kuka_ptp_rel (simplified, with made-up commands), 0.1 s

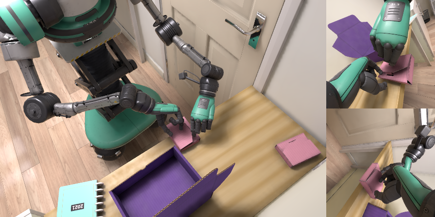R joints 47 22 -49 100 31 -55 -46, 590 10 46, 64 -11 -76, 12 99 -5, 16, tips 15 25 124, 15 69 125, 6 43 74, -10 41 66, -21 39 60. L joints 43 14 -18 77 62 -62 -53, 636 69 30, 21 -27 -94, -46 82 -33, 14, tips 15 -25 124, 15 -65 125, 6 -43 75, -9 -40 66, -22 -39 59. Torso joints 163. Base. Camera 909 -230 792, -47 30 -83, 64 77 -9

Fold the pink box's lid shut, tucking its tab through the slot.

R: PTP_REL {A1 -0.08, A2 -0.07, A3 -0.07, A4 -0.19, A5 -0.10, A6 0.20, A7 -0.03}
R: GRIP(16.4)
L: GRIP(13.5)
